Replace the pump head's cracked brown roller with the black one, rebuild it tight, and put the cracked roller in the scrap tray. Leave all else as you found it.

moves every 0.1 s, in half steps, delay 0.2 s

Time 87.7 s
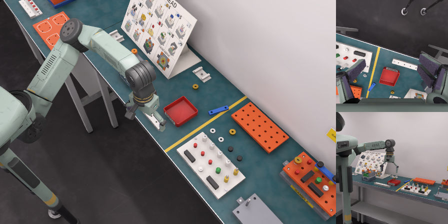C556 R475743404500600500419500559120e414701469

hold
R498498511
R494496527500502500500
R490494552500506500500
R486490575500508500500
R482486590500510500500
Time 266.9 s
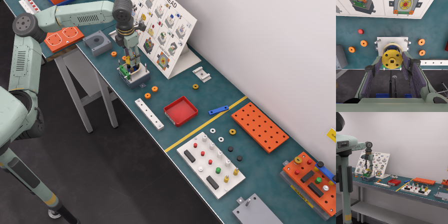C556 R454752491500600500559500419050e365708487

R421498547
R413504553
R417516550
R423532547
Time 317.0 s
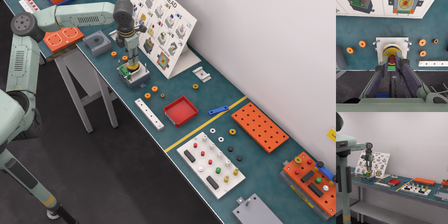C556 R455756491500600500559500419016e365706485

R500518500
hold
hold
R500506500
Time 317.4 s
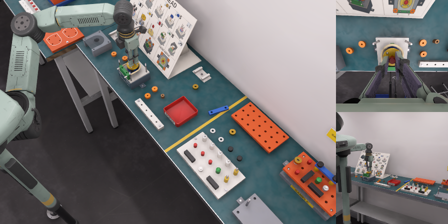C556 R455757491500600500559500419016e365706485

R500496500
R500494500
hold
hold
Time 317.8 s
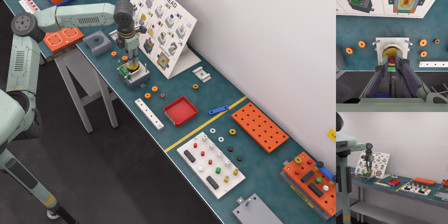C556 R455757491500600500559500419016e365706485

R500494500500498500514
hold
hold
hold
hold
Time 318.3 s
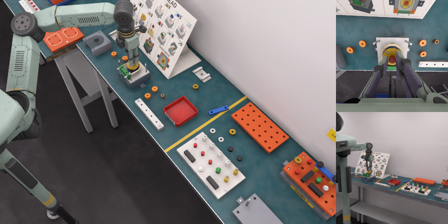C556 R455756491500600500559501420024e365706485

hold
R500496500
R500486500
R500480500
R500478500
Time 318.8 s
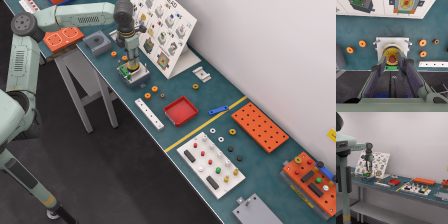C556 R455756491500600500559500420030e365706485

R500484500
R500492500
hold
hold
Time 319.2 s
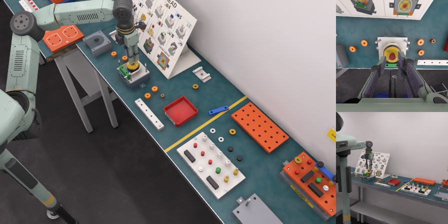C556 R455752491500600500559500419030e366704484

R500484500500500500540
R495468505500500500540
R478466524500500500540
R457474546500500500540
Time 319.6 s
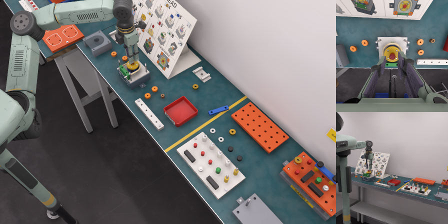C556 R455750491500600500559500419030e366703484

R441486562500500500540e456510503
R436496569500500500540
R433502574500500500540
R431502574500500500540
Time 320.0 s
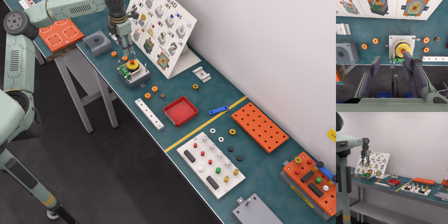C556 R446744500500600500559500419060e359703484

R433500574500500500540
R435500571500500502534
R433500572
R433502572
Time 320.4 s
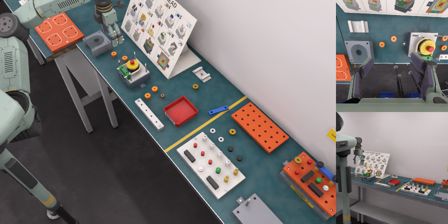C556 R431744516501600500559499419095e350705484

R435514571
R440530566
R448554555
R464570538
